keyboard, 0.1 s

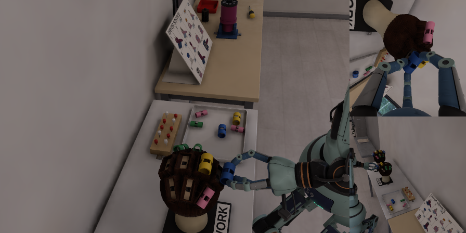R 125 656 508, -88 37 30, -38 -92 4, 37, tips 0 -8 147, 32 18 147, -31 17 147. Base. Camera 867, -4 65 75, 100 5 0

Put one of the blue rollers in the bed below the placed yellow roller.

> a2 f1 x15
